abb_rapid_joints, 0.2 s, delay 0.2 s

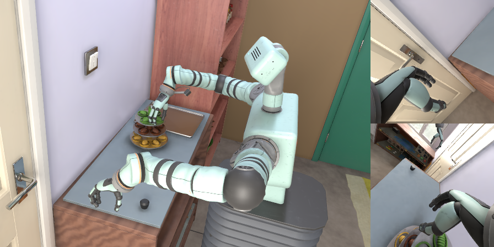R joints 59 58 -35 111 113 -86 14, 480 -138 177, -1 0 -100, 37 93 0, 42, tips 13 12 104, 18 67 105, 4 67 105. L joints 47 117 -49 122 98 -43 45, 440 420 197, 0 0 -100, -100 3 0, 45, tips 13 -10 105, 18 -68 106, 3 -68 106. Torso joints 223. Base. Camera 94 1142 948, 18 -85 -50, -95 -27 12
T_ROB_R: MoveAbsJ [59.3,58.4,-35.5,110.7,112.5,-85.9,13.8], vmax, fine, tool0;
T_ROB_R: g_MoveTo 41.9;
T_ROB_R: Set_thumb [12.6,12.5,104.3];
T_ROB_R: Set_index [17.7,66.9,105.1];
T_ROB_R: Set_middle [3.6,67.1,105.4];
T_ROB_L: MoveAbsJ [46.9,117.0,-48.7,121.7,97.7,-43.3,45.5], vmax, fine, tool0;
T_ROB_L: g_MoveTo 45.4;
T_ROB_L: Set_thumb [12.7,-10.4,104.8];
T_ROB_L: Set_index [18.2,-68.4,105.7];
T_ROB_L: Set_middle [3.4,-68.2,105.6];
Set_torso [222.8];
Set_base [0.0,0.0,0.0];

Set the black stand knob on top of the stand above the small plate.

T_ROB_R: MoveAbsJ [65.9,46.3,-46.3,116.9,92.4,-86.7,44.0], vmax, fine, tool0;
T_ROB_R: g_MoveTo 44.7;
T_ROB_R: Set_thumb [12.7,11.7,104.2];
T_ROB_R: Set_index [17.6,68.0,105.0];
T_ROB_R: Set_middle [3.9,68.5,105.4];
T_ROB_L: MoveAbsJ [46.9,117.0,-48.8,121.6,97.7,-43.2,45.4], vmax, fine, tool0;
T_ROB_L: g_MoveTo 46.0;
T_ROB_L: Set_thumb [12.8,-10.5,104.8];
T_ROB_L: Set_index [18.2,-68.6,105.8];
T_ROB_L: Set_middle [3.5,-68.3,105.5];
Set_base [0.0,-0.1,0.0];
